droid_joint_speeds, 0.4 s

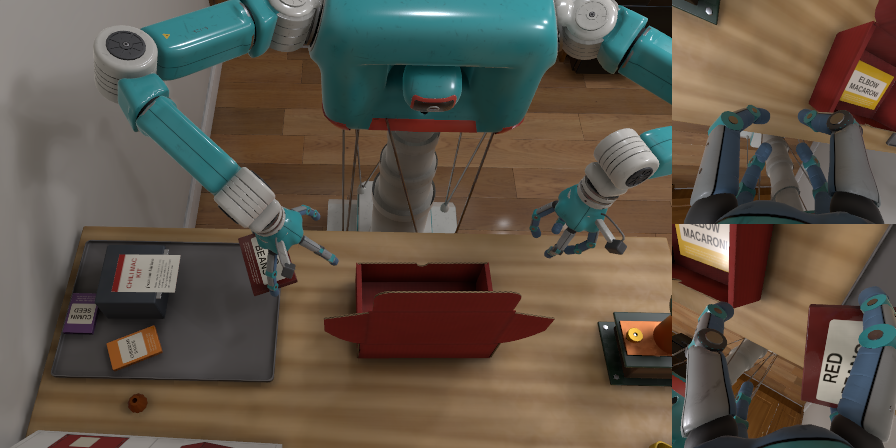R joints 92 73 -90 108 -61 67 -19, 422 -237 944, -13 32 -94, -45 -86 -23, 126, tips 0 -72 122, 90 0 112, 0 92 111, -65 0 124. L joints 67 67 -50 123 -88 86 45, 405 212 968, 11 -22 -97, 90 -39 19, 45, tips 0 29 123, 29 0 123, 0 -29 123, -29 0 123. Torso joints 404. Base. Camera 944 -151 1899, -51 -2 -86, -3 100 0

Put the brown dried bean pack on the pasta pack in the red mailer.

[0.19, -0.83, 0.11, -0.42, 0.12, 0.37, -0.69, 0.00, 0.000, 0.000, 0.000, 0.000, 0.000, 0.000, 0.000, 0.000, 0.000, 0.000, 0.000, 0.000, 0.00, 0.00, 0.00, 0.00, 0.00, 0.00, 0.00, 0.64, 0.000, 0.000, 0.000, 0.000, 0.000, 0.000, 0.000, 0.000, 0.000, 0.000, 0.000, 0.000, -0.001, 0.000, 0.000, 0.000]
